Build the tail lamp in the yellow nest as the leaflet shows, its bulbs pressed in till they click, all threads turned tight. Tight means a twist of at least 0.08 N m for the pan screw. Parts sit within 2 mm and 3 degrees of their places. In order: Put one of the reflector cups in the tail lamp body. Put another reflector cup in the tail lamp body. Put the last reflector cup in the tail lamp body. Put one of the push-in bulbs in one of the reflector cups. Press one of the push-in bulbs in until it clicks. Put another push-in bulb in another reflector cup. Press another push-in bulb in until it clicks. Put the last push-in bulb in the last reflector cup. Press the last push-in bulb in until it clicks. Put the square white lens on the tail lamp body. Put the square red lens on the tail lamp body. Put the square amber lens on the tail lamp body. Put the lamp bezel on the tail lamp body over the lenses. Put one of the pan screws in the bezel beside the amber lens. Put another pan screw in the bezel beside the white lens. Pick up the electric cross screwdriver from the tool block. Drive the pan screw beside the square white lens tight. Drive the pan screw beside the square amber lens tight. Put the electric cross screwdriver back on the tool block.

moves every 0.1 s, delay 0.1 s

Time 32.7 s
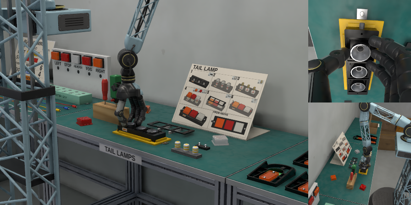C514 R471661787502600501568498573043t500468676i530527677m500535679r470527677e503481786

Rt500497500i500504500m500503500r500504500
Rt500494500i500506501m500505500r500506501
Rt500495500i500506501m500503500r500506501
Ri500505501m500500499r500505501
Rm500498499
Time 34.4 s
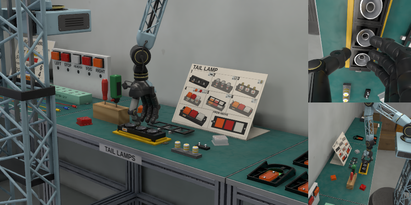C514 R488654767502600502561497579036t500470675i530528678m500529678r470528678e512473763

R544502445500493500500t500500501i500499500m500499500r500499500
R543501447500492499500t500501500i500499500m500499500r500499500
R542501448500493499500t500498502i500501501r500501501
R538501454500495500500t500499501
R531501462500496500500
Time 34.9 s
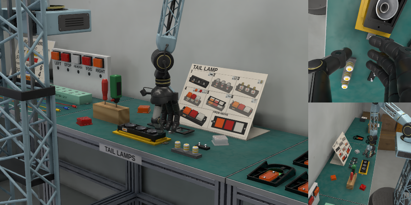C514 R510655740502600503550496586032t500471675i530527678m500527678r470527678e519471735

R523500473
R515500482500499499500
R507500491
R502500497
hold
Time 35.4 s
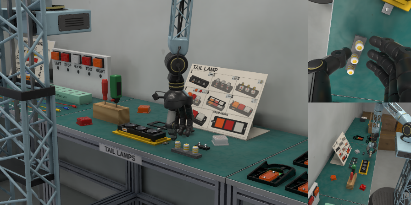C514 R521656727502600504547496588033t500471676i530528678m500527678r470528678e520471721

hold
R500506501
R499513500
R499517500
R499516500t500503500i500498500m500499501r500498500
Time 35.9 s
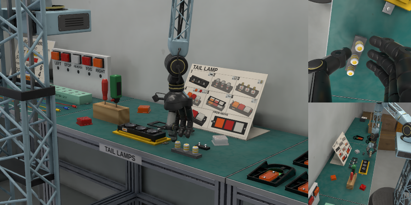C514 R521658727502600504547496588033t500471676i530528678m500527678r470528678e520473721

R500512500t500506500i500494500m500496501r500494500
R500510500i500491500m500492500r500491500
Rt500506500i500495500m500494500r500495500
R499502500t500506500i500494500m500494500r500494500
Rt500503499i500499499m500498499r500499499
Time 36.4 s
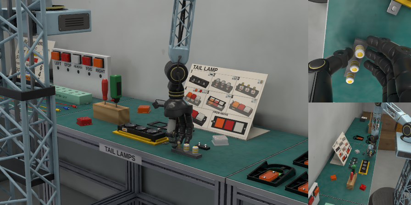C514 R521664727502600504547496588021t500476676i530520678m500521678r470520678e522479722

Rt500505498i500497499m500497499r500497499
Rt500507497i500497499m500495498r500497499
Rt500507497i500497499m500494498r500497499
Rt500507498i500497499m500493498r500497499
hold
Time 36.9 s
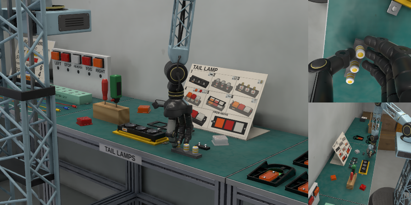C514 R521664727502600504547496588018t500480675i530517677m500521678r470517677e522479722

R500499500m500492498
R500493500i500499500m500491497r500499500
R500485501i500499500
R497480506r500499500
R492480513500502500500
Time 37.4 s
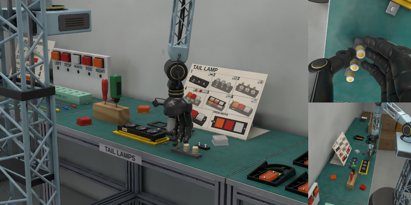C514 R521661727502600504547496588017t500481675i530514677m500521679r470514677e521477722

R484482524500504501500
R478484533500507501500e493485528
R471486543500509500500
R467488549500510500500
R466491551500510500500
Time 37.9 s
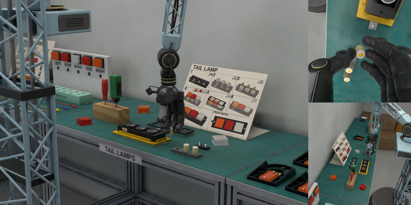C514 R513653737502600504553496585017t500481675i530514677m500521679r470514676e518468734

R468494548500510500500
R473499540500508501500
R479503531501505501500
R487508519501503501500
R493510510
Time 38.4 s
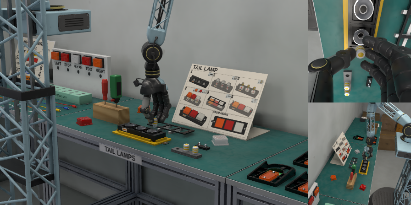C514 R497650762503600503567496574017t500481675i530514677m500521679r470514676e513467755

R498507504
R499503501500500500500
hold
hold
R500507500501500500500
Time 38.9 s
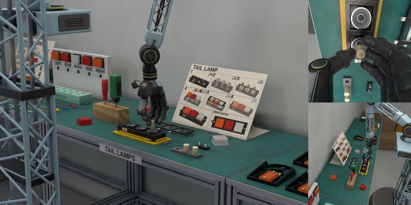C514 R495653764503600503568496573017t500481675i530514677m500521679r470514676e513470758

R500514500502500499500
R500515499502500499500
R500511499e508513488
R500507500e505509493
R500506500e503507497
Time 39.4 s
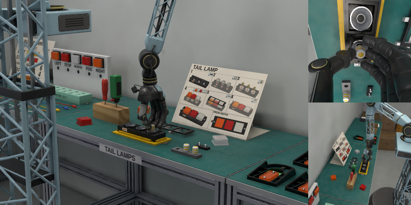C514 R495658764503600505568494573017t500481675i530514677m500521679r470514676e516476754

R500504500e501504500
Re501502498
hold
hold
Rt500503499m500492497
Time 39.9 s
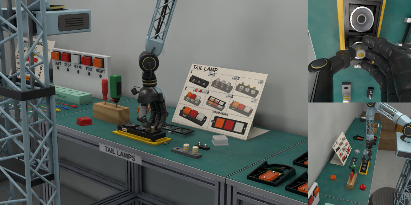C514 R495660764503600505568494573017t500481675i530514677m500521679r470514676e517478753

Rt500501500m500497499
Rt500499500m500501500
Ri500501500r500501500
Rt500499500i500502500m500501500r500502500
Rt500498500
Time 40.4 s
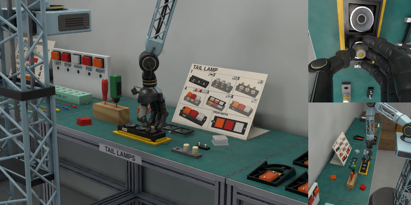C514 R495660764503600505568494573019t500481675i530514677m500523679r470514676e517478753

Rt500496500i500504500m500503500r500504500
Rt500491501i500509501m500506500r500509501
Ri500510501m500505499r500510501
Ri500508501m500502499r500508501
Rm500499500
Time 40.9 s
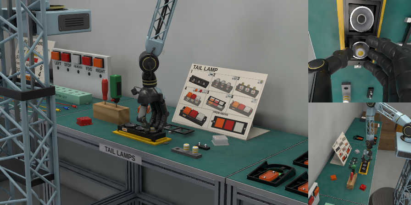C514 R495660764503600506568494573031t500474676i530522677m500528679r470522677e517478753

Rt500498500m500499500
R500499500r500501500
R500495500
R499491500
R496489497
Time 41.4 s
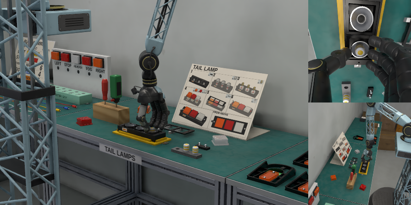C514 R495659764504600506568494573033t500471676i530526678m500527678r470526678e517477753

R493491493
R491494490r500501500
R491498490
R492502492
R496505496
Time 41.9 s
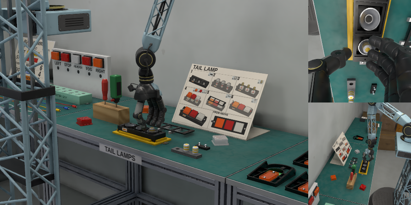C514 R492655761503600506568494573033t500471676i530526678m500527678r470527678e517474750

R499507499
R500508500
R500508500
R500509500
R500508500
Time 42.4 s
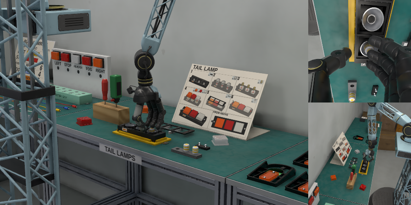C514 R491658760504600506568493573032t500471676i530526678m500526676r470527678e518477749

Rm500502503
R499507499
Rm500503504
R499506499
R499500499m500504505
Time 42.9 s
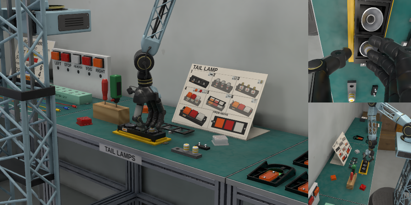C514 R491658760505600507568492573032t500471676i530526678m500526676r470527678e518478748

R501495497
R509491491499499502500
R517489482499497501500
R527491471499495501500m500498498
R534496462499493500500
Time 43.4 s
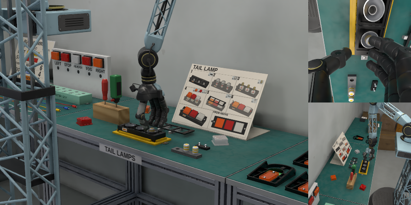C514 R496654755503600506566493575036t500471676i530526678m500530680r470527678e518473746

R540500456499491500500
R543502453499490500500
R543503453499491500500
R541503454499491500500
R536503460499493500500
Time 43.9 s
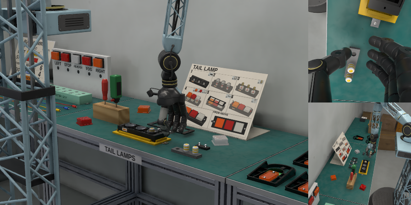C514 R516655733502600505553495585033t500471676i530526678m500527678r470527678e519470727

R530502467499495500500
R522502477499497500500
R515501485499498499500
R507501493
R502500498
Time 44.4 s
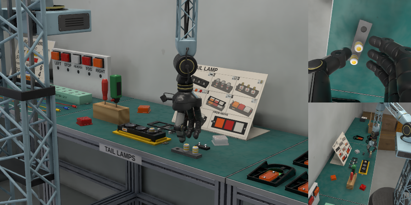C514 R529656719502600504546496589033t500471676i530526678m500527678r470527678e520471714

R499500500500500500500
hold
R500501500
R500506500
R499512499
R499516499
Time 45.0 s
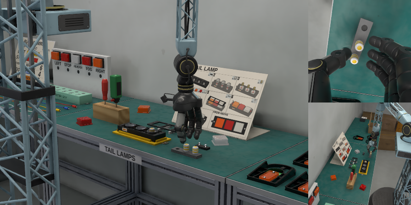C514 R529657719502600504546496589033t500471676i530526678m500527678r470527678e520472713

R499515500t500502500i500499500m500497499r500499500
R500512500t500505500i500496500m500494499r500496500
R500510500t500508500i500492500m500495500r500492500
Rt500505500i500496500m500496500r500491500
Rt500505500i500496500m500496500r500496500
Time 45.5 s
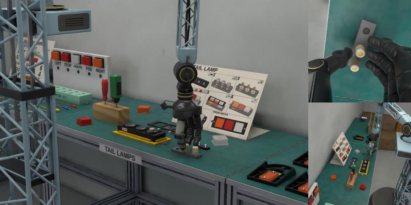C514 R529664719502600504546496588025t500475676i530523678m500523678r470524678e522479713

R499500500t500504500i500496500m500495500r500496500
Rt500501500i500501500m500501500r500501500
Rt500503499i500500499m500499499r500499500
R500500500t500505497i500499499m500497498r500498499
Rt500507497i500497499m500495498r500496499
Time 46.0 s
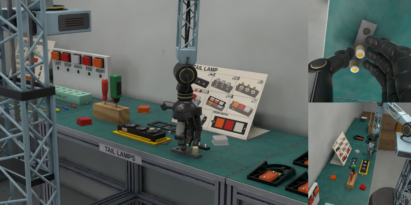C514 R529664719502600504546496589020t500479676i530520677m500522678r470519678e522479713

hold
R500499500m500494499
R500493500
R499486501i500499500m500492498
R495481506500501500500r500499500
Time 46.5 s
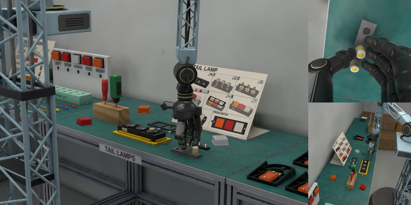C514 R529663719502600504546496589018t500481674i530517677m500522678r470515677e522479713

R490480513i500499500
R481483524500503500500
R473485534500504500500
R466488543500505500500
R463490547500506500500e494491543
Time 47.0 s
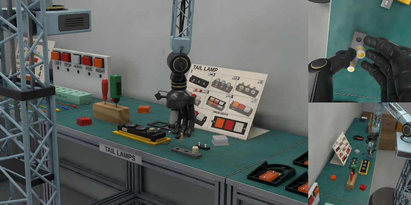C514 R521654728502600504550495587017t500481674i530516677m500522678r470514677e519470722

R461492549500507501500e493494544
R461492549500507501500e491495548
R461493550500507500500
R461494549500507500500
R462495548501507500500
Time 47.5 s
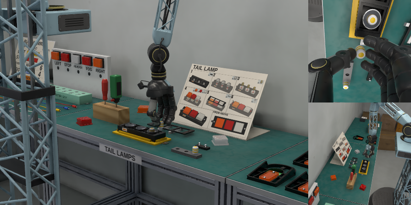C514 R502650752503600503560496580017t500481674i530516677m500522678r470514677e515466746

R464497546501506501500
R468503539500504501500
R475508531500503500500
R484511519
R493512509
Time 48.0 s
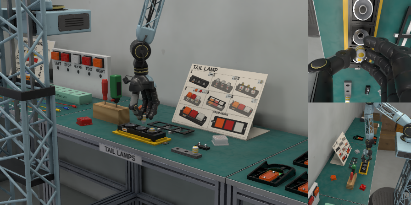C514 R485650773503600503567496574017t500481674i530516677m500522678r470514677e508468769

R498508503
hold
Rt500504499m500491497
hold
R500501500
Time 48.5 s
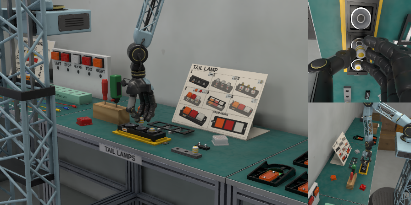C514 R483653776503600503567495574017t500481674i530516677m500522678r470514677e508472771

R500506499501501499500
R500510499503501498500e512517484
R500512498503501498500e513518483
R500510499e510515487
R499508500501500499500e506511493
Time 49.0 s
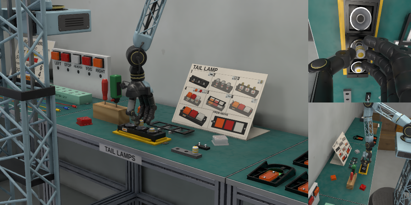C514 R483656775505600506568492573017t500481675i530516677m500521678r470514677e512476767

R500506501e503508498
R500506499e502507499
R500505500e502505499
R500503500e501504499
Re501500499
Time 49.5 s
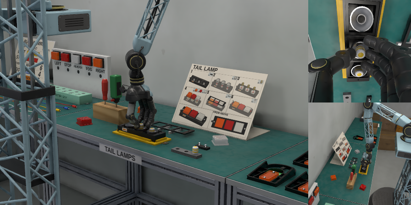C514 R483660775506600507568491573017t500481675i530516677m500521678r470514677e514481766

hold
hold
Rt500503499m500493498
Rt500501500m500498499
Rt500499500m500501500
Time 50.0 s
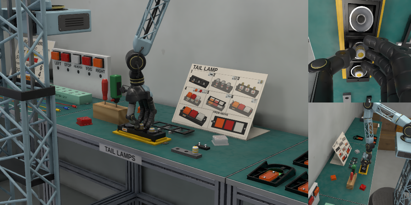C514 R483660775506600507568491573017t500481675i530516677m500521678r470514677e514481765

Ri500501500r500501500
Rt500499500i500502500m500501500r500502500
Rt500499500
Rt500496500i500504500m500503500r500504500
Rt500492500i500507501m500506500r500509501
Rt500491500i500508501m500505500r500510501
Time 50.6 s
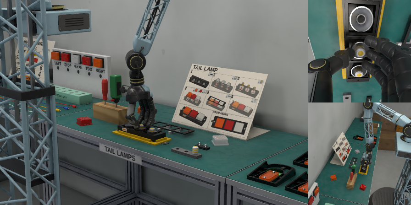C514 R483660775506600507568491573024t500478675i530519677m500525678r470517677e514481765

Rt500494501i500506501m500502500
Rm500499500
Rr500502500
R500499500i500501500
R500496500
R499492500
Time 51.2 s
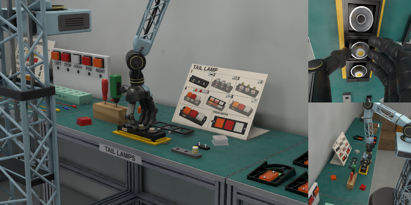C514 R483660775506600507568491573033t500471676i530526678m500527678r470527678e514481766

R496489497
R493490493
R491493490i500501500
R491498489
R493502492
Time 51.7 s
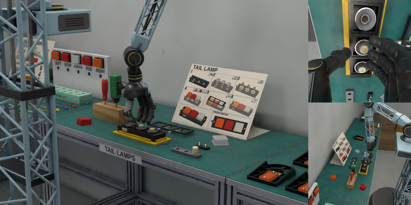C514 R481656773506600507568491573033t500470676i530527678m500527678r470527678e513477764

R496505496
R499507499
R500508500
R500508500
R500510500m500501501
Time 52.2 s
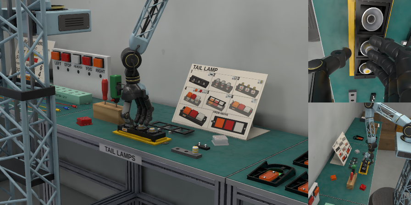C514 R479657771506600507568490573033t500470676i530527678m500526677r470527678e515480762

hold
Rm500502503
Rm500503503
Rm500503504
R499506499m500504504
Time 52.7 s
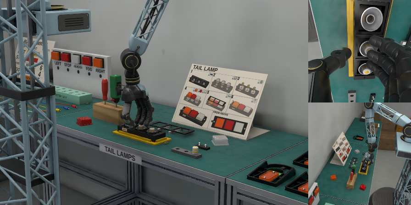C514 R479658771507599508568489573032t500470676i530527678m500526676r470527678e515481762

R499500499m500504505
R502494497
R510491490m500504503
R519489480m500501500
R529491469499500501500m500498498
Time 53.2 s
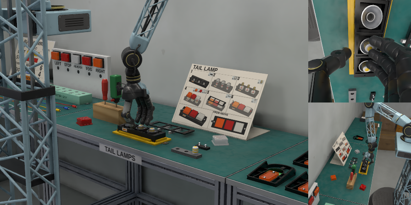C514 R480656770506600507568490573036t500470676i530527678m500530680r470527678e515478761

R537495462
R542499457499500501500
R544500454499500501500
R545501452499500501500
R545502453499500501500
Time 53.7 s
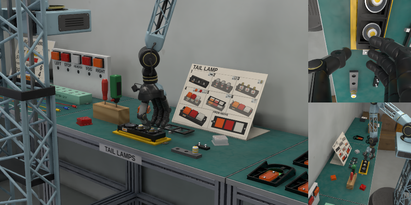C514 R499654751505600506568492573034t500470676i530527678m500527679r470527678e518471741

R545502453
R545502453499500500500
R544502453499500500500
R542502456499500500500
R536502462499500500500
